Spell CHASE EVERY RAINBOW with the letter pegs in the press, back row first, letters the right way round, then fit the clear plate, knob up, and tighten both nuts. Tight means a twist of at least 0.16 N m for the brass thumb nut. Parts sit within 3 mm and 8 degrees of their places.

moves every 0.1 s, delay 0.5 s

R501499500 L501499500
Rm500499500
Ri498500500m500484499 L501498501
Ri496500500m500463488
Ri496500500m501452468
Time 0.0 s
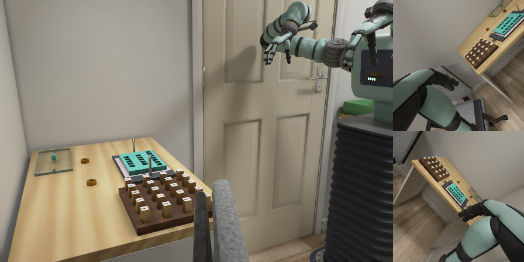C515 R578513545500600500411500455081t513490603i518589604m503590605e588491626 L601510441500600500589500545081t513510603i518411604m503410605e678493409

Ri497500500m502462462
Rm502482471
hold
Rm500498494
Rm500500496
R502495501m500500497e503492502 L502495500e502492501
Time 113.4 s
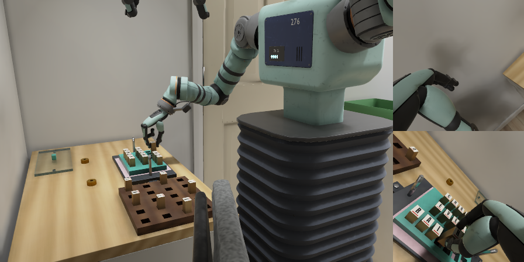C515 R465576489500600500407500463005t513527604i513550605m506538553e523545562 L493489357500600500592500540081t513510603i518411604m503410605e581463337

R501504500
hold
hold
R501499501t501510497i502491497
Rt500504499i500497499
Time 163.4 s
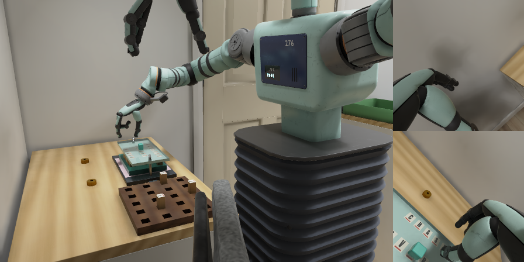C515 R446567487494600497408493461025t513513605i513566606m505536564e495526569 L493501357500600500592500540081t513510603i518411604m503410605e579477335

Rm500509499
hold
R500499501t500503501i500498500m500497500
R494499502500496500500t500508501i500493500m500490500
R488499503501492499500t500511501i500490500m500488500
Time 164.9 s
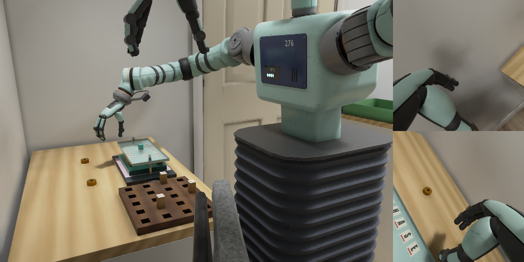C515 R430569492499600499427499431048t513509604i518570606m503569605e491520568 L493501357500600500592500540081t513510603i518411604m503410605e580477335

R476523507501500501500t500501500i500498500
R485516504t500502500i500497500
R493507502i500499500
hold
hold
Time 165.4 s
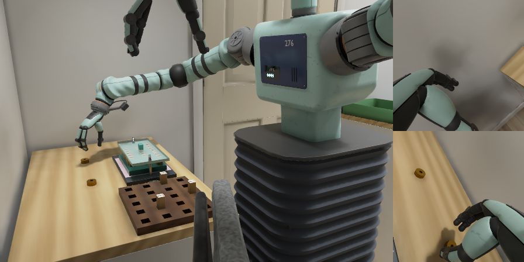C515 R411580496501600499439500421040t513513604i518566606m503565605e485526558 L492501357500600500592500540081t513510603i518411604m503410605e580477335

hold
R501505500t500503500i500496500m500497500
R502510500t500505500i500494500m500495500
R502510500m500495500
R501508500t500505500i500494500m500495500
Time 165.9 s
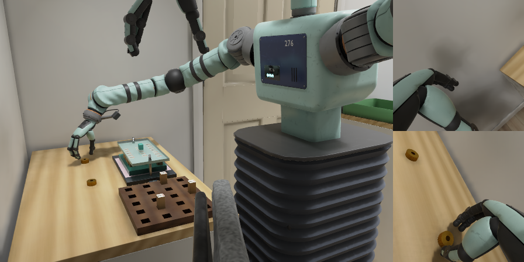C515 R405586498500600500439500421037t513515605i517564606m503564605e482530550 L493501357500600500592500540081t513510603i518411604m503410605e580477335

Rt500504500i500494500m500495500
Rt500504500i500494500m500495500
Rt500504500i500493500m500495500
R501500501t499500500i500499499m500495500
Rt500504499i500495498m500499499
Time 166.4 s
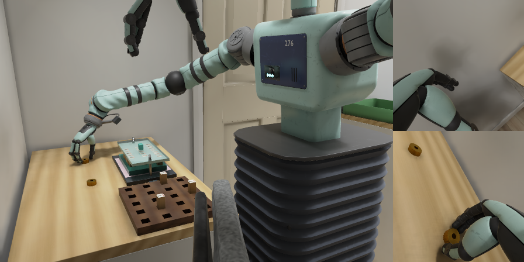C515 R405591498500600500439500421028t513519605i517558606m503560605e483532548 L493501357500600500592500540081t513510603i518411604m503410605e580477335

R501498501t501512497i500491497m500498499
R502490501t502520494i500487496m500496498
R502479501t502521494i499487496m500494498
R506467502t502520494i499487496
R512460503500499500500
R522461506500497500500i499486495m501493497
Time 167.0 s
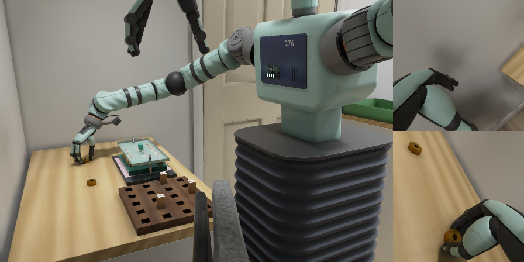C515 R405591498500600500438500421021t513520605i518554606m503554606e483532548 L493501357500600500592500540081t513510603i518411604m503410605e580477335

R532466509500495500500
R539475511499493499500
R543483512499493499500
R545490513500493499500
R546495513500493499500
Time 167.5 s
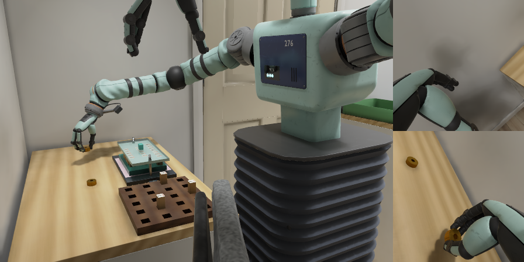C515 R408579499499600501439500421018t513523604i518553606m503554605e483526555 L492501357500600500592500540081t513510603i518411604m503410605e580477335

R545498512500494499500
R540501510500494498500
R527508507
R512512503
R504508501
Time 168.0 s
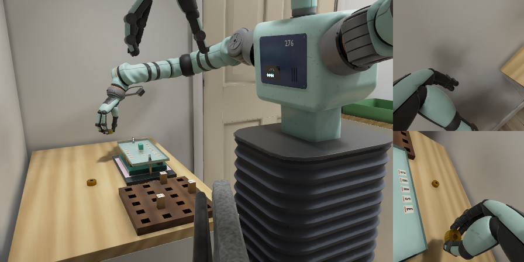C515 R429567505499600501448500414018t513523605i518553605m504554605e495515573 L493501357500600500592500540081t513510603i518411604m503410605e580477335

hold
hold
hold
hold
hold
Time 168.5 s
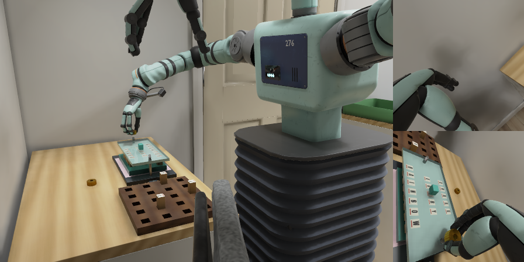C515 R445570509500600501455500411018t513523605i518553605m504554605e504509581 L493501357500600500592500540081t513510603i518411604m503410605e579477335

R500499499
R499500498
R500502498
R501503499
R501503500t503520494m500494498
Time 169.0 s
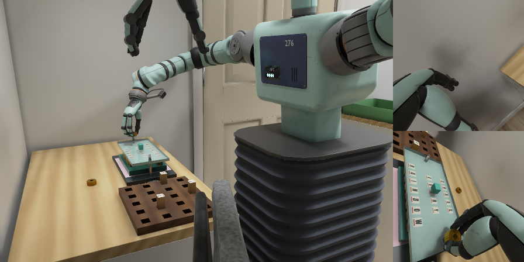C515 R446571509500600501455501411018t513523605i518553605m504554605e504509581 L493501357500600500592500540081t513510603i518411604m503410605e579477335

R501504501
R501505501
R501506501
R501506501
hold
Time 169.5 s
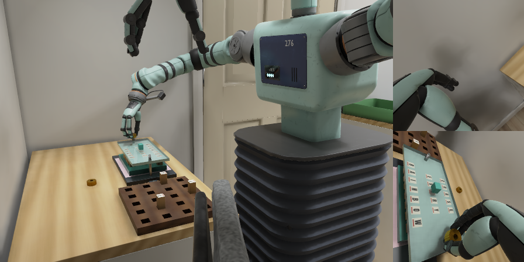C515 R445572508500600501455501411018t512523605i518553605m504554605e503511580 L492501357500600500592500540081t513510603i518411604m503410605e579477335

hold
R501501501
R501497501
R501494501
R501491501
